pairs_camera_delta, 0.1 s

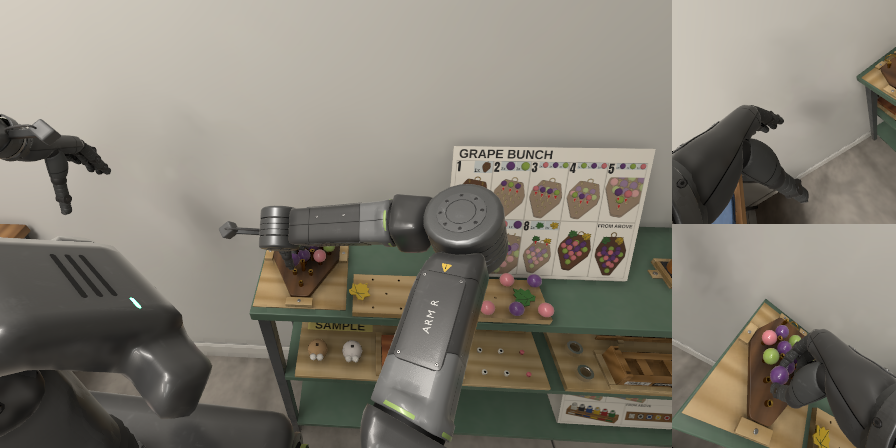R -99 76 842, 2 72 69, 7 -69 72, 14, tips 15 27 125, 15 68 126, 7 44 67, -10 41 59, -22 40 54. L -470 -69 697, 3 72 69, -11 69 -71, 96, tips 15 12 123, 21 -106 124, 4 -106 125, -13 -107 122, -28 -104 102. Base. Camera 714, -2 -72 -70

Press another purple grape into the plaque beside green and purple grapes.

R: position x=+0 y=+9 z=+9 rotation rx=+0.1 ry=+0.0 rz=+0.0 grip=-14 thumb thumb_x=+0 thumb_y=+6 thumb_z=-1 index index_x=+1 index_y=-6 index_z=-1 middle middle_x=+0 middle_y=+0 middle_z=+0 ring ring_x=-1 ring_y=+0 ring_z=+1 little little_x=+0 little_y=+0 little_z=+0 | L: position x=+0 y=+0 z=+0 rotation rx=+0.1 ry=-0.1 rz=+0.1 | base forward=+0 left=+0 turn_left=+0.0
